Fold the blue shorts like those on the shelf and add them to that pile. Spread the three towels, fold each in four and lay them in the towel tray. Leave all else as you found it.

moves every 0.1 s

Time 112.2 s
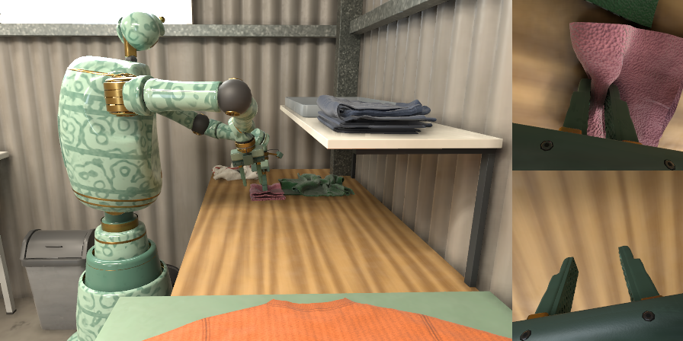C513 R498593580516598515598483503045e487514503 L510618639513598485510484402016e439552678

R491499495500500501500 L494482504500496499500
R489498494 L493473505500495499493
R488498494500500501500 L493468505500494499493
R489498494499500502500 L493468507499490499493
R490499495 L494469508499486499500
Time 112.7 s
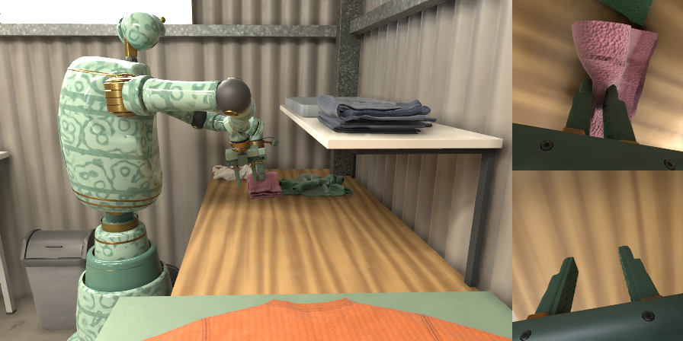C513 R492592577514598514599485503045e486514500 L507604642517598487521483404013e436546687

R490498496499500501500 L495469509499484499500
R491498496499500502500 L494470509499484499500
R491498495 L494470509499484499500
R490498495499501501500 L494469510499484499500
R491498495499501501500 L494470509499483500500
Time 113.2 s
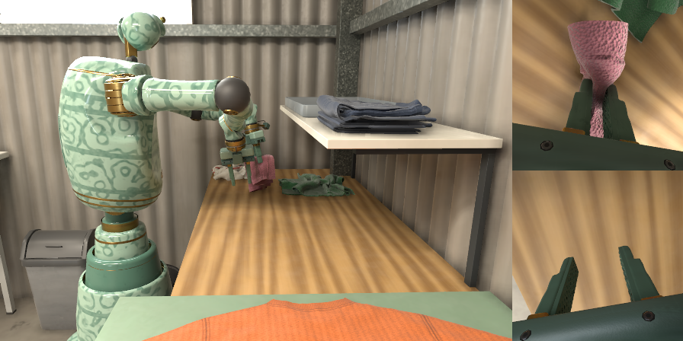C513 R487591574512598513599487503045e486513498 L504587647523597491548480414012e432537695

R491498496499500502500 L494470509499483500500
R491498495499500502500 L494470509499484499500
R490498495499500501500 L494469510499484499500
R491498496499500501500 L496468510498485497500
R492498496 L499467511497485496500
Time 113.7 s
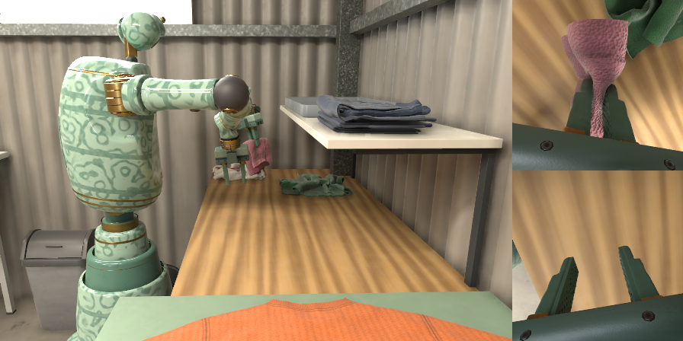C513 R483590572510599511599490503045e485512497 L501570653529596496570476433012e429527700

R492499496499500501500 L500467511497485495500
R492499496499500502500 L500466510497486495500
R492499496 L500466510497486495500
R492499496499500501500 L499466511497486495500
R492499496499500501500 L499467511497486495500
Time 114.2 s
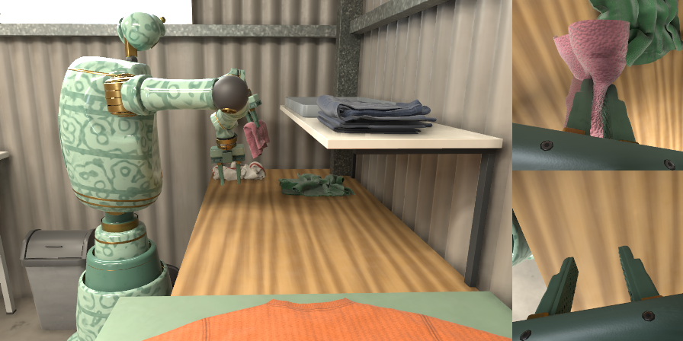C513 R478590569507599509600492503045e485512496 L502551659539592500583465455012e426518704

R492498497499500501500 L499467511497486494500
R492498496499500501500 L500466511497486494500
R492499496499500501500 L500466512497485495500
R492499496 L499466512497485495500
R492499496500500501500 L500466511497486494500
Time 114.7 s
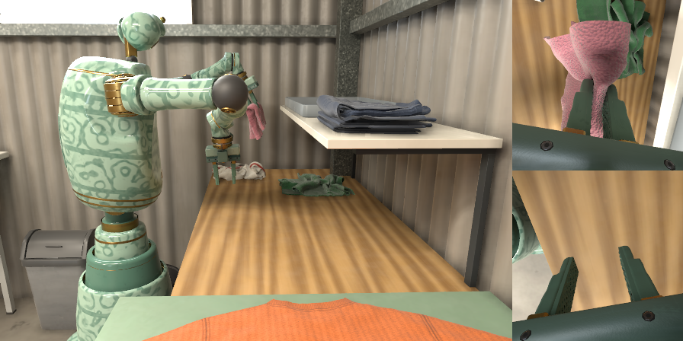C513 R475589567506600508600494503045e485511495 L501535665546588505587456478012e422509706

R493499497499500502500 L505463513496488493500
R494499497499500502500 L510460516496491493500
R495499497499500502500 L512459517496492493500
R494500497499500502500 L512459517496491492500
R494500497498500502500 L512459516496491491500
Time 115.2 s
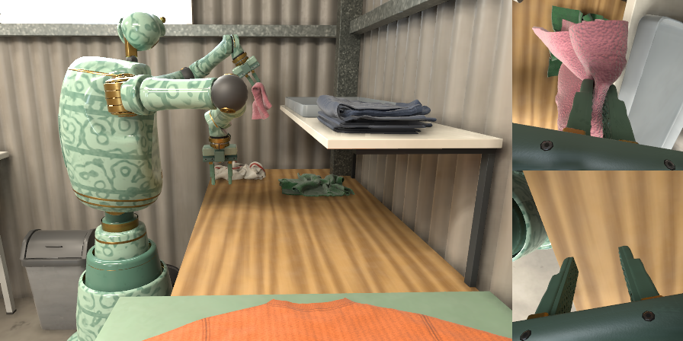C513 R471589565502600506600498503045e484512494 L506511674557582509582443500012e422501705

R494500497 L512458516497492491500
R494500497499500501500 L512458517497492492500
R494500497499500502500 L512462516496492492500
R496499498 L507476510
L502492503500498498500
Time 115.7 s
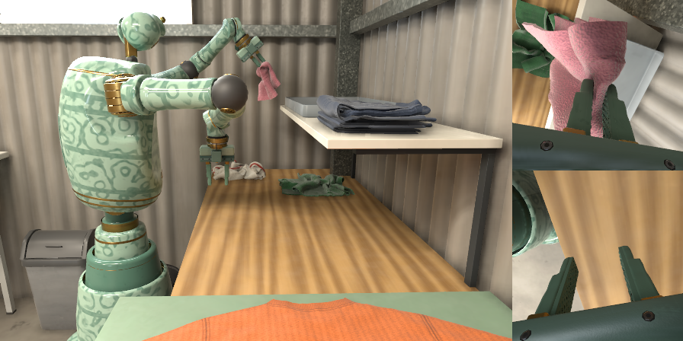C513 R468589564499600504600500503045e484512494 L512492682565575512573434514012e424494702

hold
L499500500500499499500
L499499500
hold
hold
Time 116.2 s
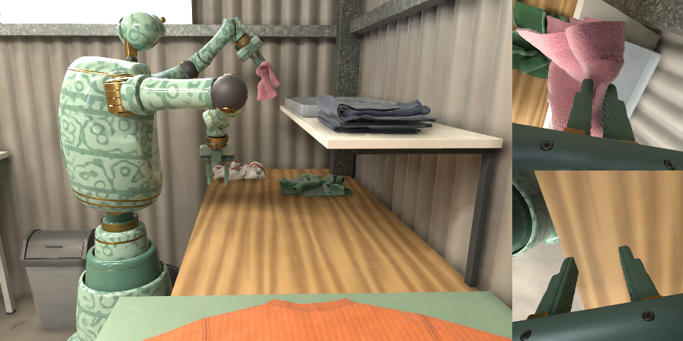C513 R468589564499600504600500503045e484511494 L512492682566574513573433514012e424494702

hold
hold
hold
hold
hold
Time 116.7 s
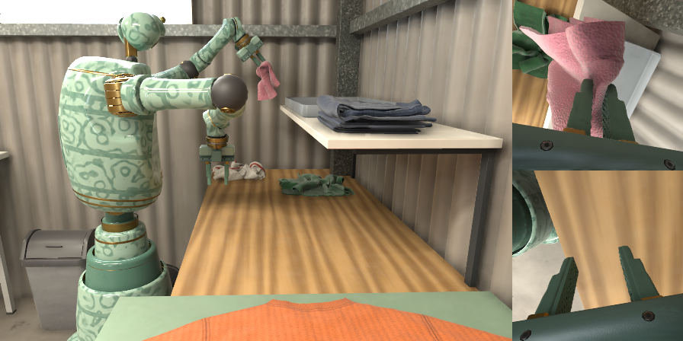C513 R468589564499600504600500503045e484511494 L512492682566574513573433514012e424494702

hold
hold
hold
hold
hold
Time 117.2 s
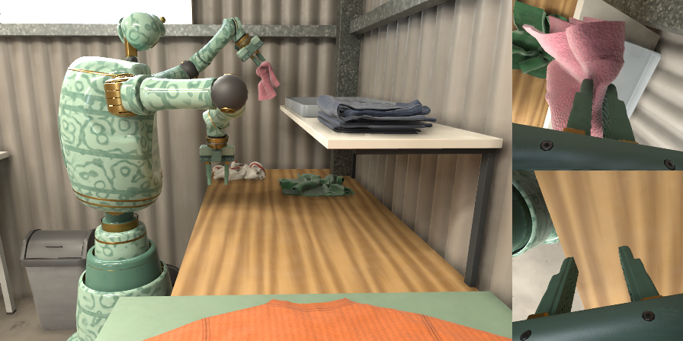C513 R468589564499600504600500503045e484511494 L512492682566574513573433514012e424494702

hold
hold
hold
hold
hold
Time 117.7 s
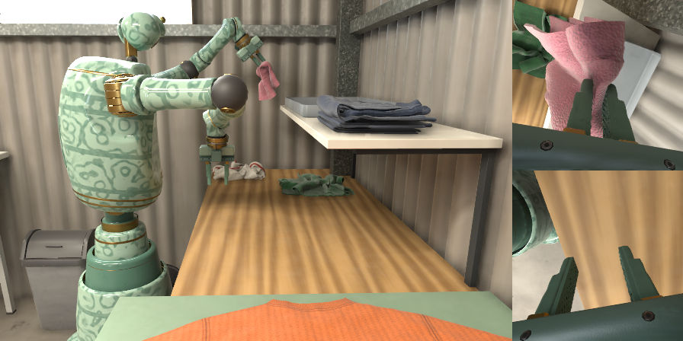C513 R468589564499600504600500503045e484511494 L512492682566574513573433514012e424494702

hold
hold
hold
hold
hold
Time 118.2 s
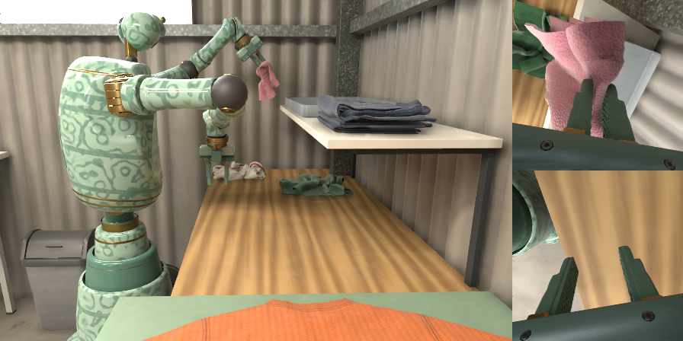C513 R468589564499600504600500503045e484511494 L512492682566574513573433514012e424494702

hold
hold
hold
hold
hold
hold
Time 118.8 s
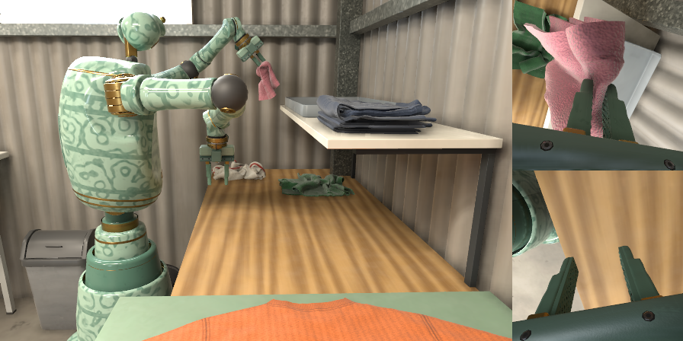C513 R468589564499600504600500503045e484511494 L512492682566574513573433514012e424494702

hold
L504490505500500495500
L509480509501501490500
L511476511502502488500
L510478510502502488500
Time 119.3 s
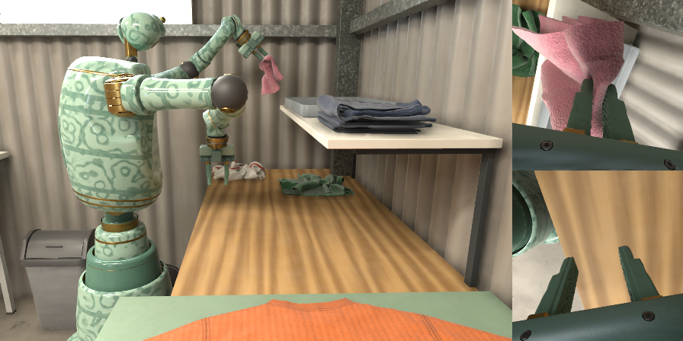C513 R468589564499600504600500503045e484511494 L516484686575565513564424511011e424495702

L505486506501501492500
L501494502
hold
hold
hold
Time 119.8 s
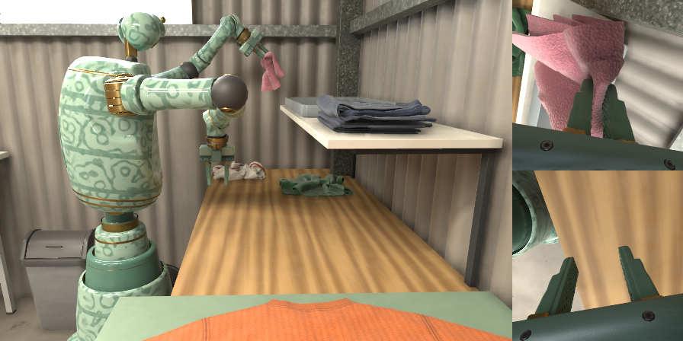C513 R468589564499600504600500503045e484511494 L517482687578562513561421511011e424495702

B501500500
B503500498
B507499495
B511499493
L501500500 B514499491
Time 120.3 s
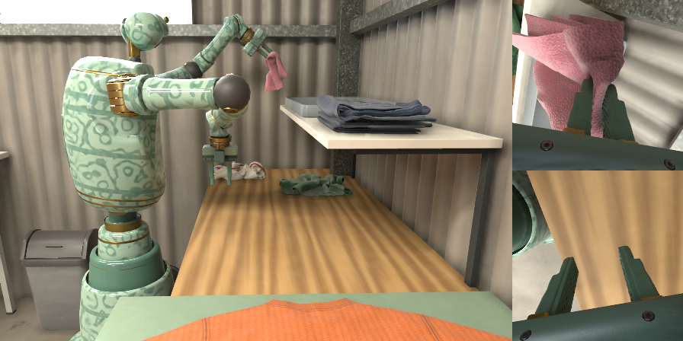C513 R472589563500600504600500502045e486511493 L522481685578562512561421510011e428495702

B517499489
B520498488
L500499499501501499500 B522498486
B523498485
B524498485
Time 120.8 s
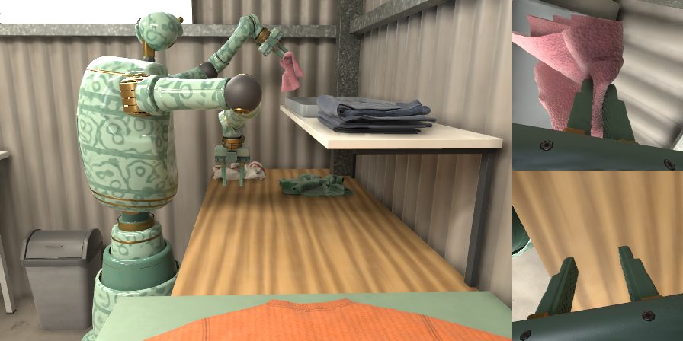C513 R483589560500600504600500497045e493511490 L539482679579561508561421506011e446495701

B524498485
B523498485
B523498485
L499499500 B522498486
B520499487
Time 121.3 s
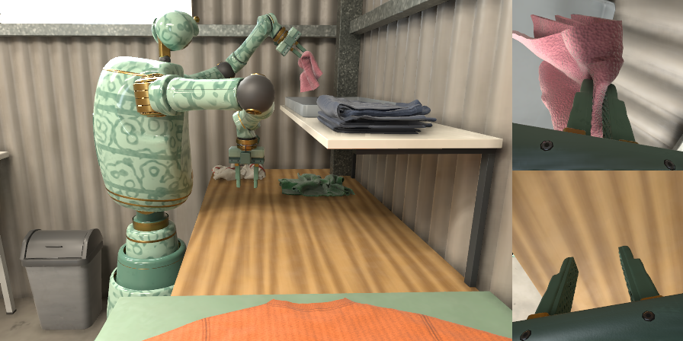C513 R494589556500600504600501491045e501511485 L558482672579561503561421502011e465495699

B517499489
B514499491
B511499493
B507499495
B504500498
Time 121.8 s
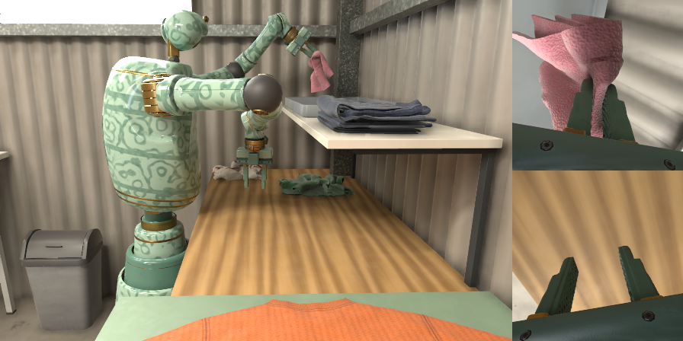C513 R500589553500600504599501488045e505511482 L567482668579561501561421501011e476495697

hold
hold
hold
hold
hold
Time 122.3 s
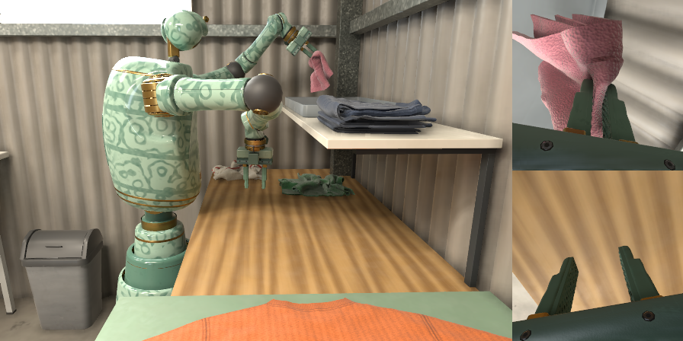C513 R500589554500600504599500488045e505511482 L567482668579561501561421501011e477495698

hold
hold
L506501510500499497500
L515503520500499495500
L522507516
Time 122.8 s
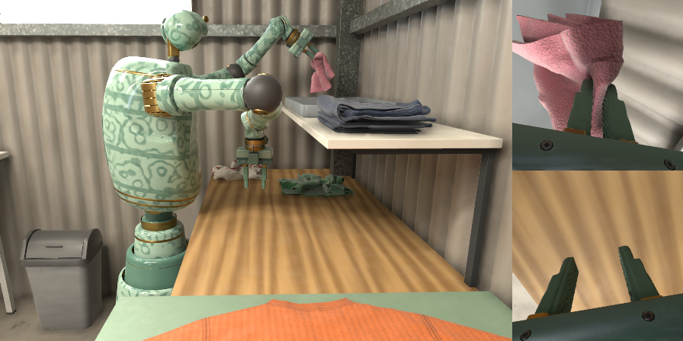C513 R500589554500600504599500488045e505511482 L570482673581559502559419501011e477497698

L526511506
L528512499501500500500
L528511498
L527511500500499500500
L525511501500500500500
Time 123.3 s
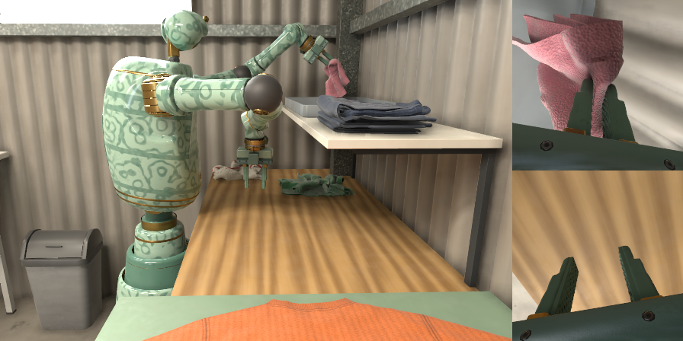C513 R500589554500600504599500488045e505511482 L586490675580560502560420502011e485499691

L515507500500500500500
L505501499
hold
hold
hold
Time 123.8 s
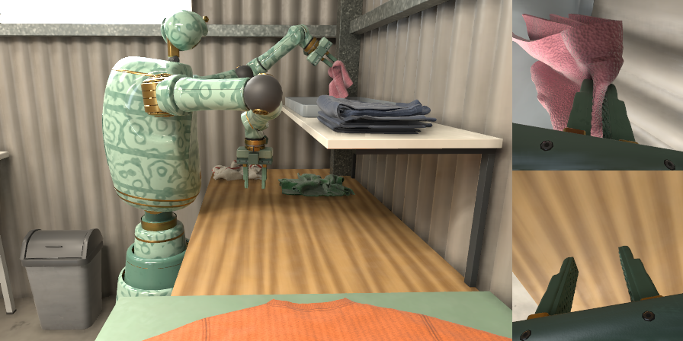C513 R500589554500600504599500488045e505511482 L589491674580560502560420502011e487499688

hold
hold
hold
hold
hold
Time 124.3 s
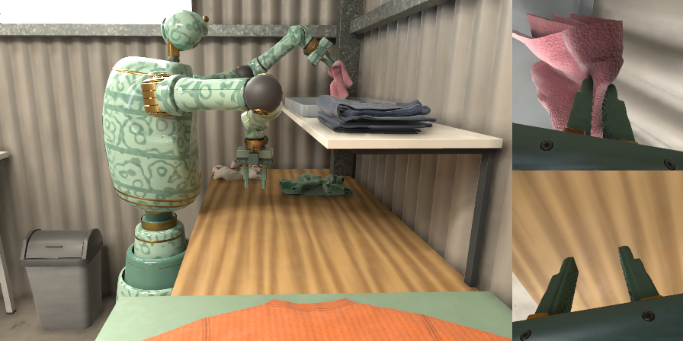C513 R500589554500600504599500488045e505511482 L589491674580560502560420502011e487499688

hold
hold
hold
hold
hold
